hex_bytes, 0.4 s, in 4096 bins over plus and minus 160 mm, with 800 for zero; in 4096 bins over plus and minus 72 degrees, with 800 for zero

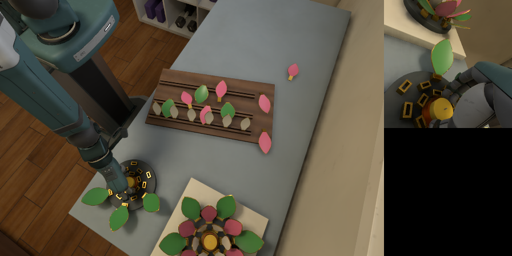R -242 657 80, 0 100 0, 39 0 -92, 41, tips 15 19 124, 21 74 126, 4 75 125. Base. Camera 710, -4 92 39, 100 4 0

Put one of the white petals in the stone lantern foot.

81E7DA5E880B7F67E4A558028148008017F08017FF7FC801800800800
